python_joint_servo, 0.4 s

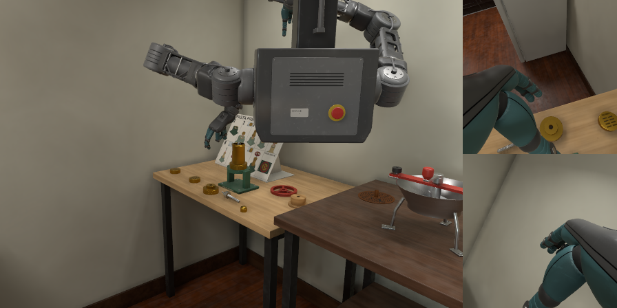R joints 125 16 -75 93 57 -102 80, 517 14 694, 52 1 -85, 84 -19 51, 96, tips 15 -12 123, 21 106 124, 4 106 125, -13 107 122. L joints 118 53 -130 128 -92 96 31, 400 304 226, 38 7 -92, 68 -69 23, 86, tips 15 2 125, 23 -98 126, 7 -99 126, -10 -40 65. Torso joints 407. Base. Camera -1128 221 564, 97 1 -25, 1 -100 0
right.servo_j([2.183, 0.273, -1.301, 1.632, 0.992, -1.788, 1.403])
right.gripper.move(0.096)
right.move_thumb(0.015, -0.012, 0.123)
right.move_index(0.021, 0.106, 0.124)
right.move_middle(0.004, 0.106, 0.125)
right.move_ring(-0.013, 0.107, 0.122)
left.servo_j([2.051, 0.933, -2.265, 2.225, -1.600, 1.672, 0.546])
left.gripper.move(0.086)
left.move_thumb(0.015, 0.002, 0.125)
left.move_index(0.023, -0.098, 0.126)
left.move_middle(0.007, -0.099, 0.126)
left.move_ring(-0.010, -0.040, 0.065)
torso.move(0.407)
base.move(0.000, 0.000, 0.000)

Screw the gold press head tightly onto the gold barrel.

right.servo_j([2.183, 0.272, -1.301, 1.631, 0.992, -1.788, 1.403])
left.servo_j([1.920, 0.973, -2.224, 2.063, -1.456, 1.642, 0.583])
left.gripper.move(0.093)
left.move_thumb(0.015, 0.007, 0.124)
left.move_index(0.023, -0.100, 0.125)
left.move_middle(0.006, -0.100, 0.126)
left.move_ring(-0.010, -0.040, 0.066)
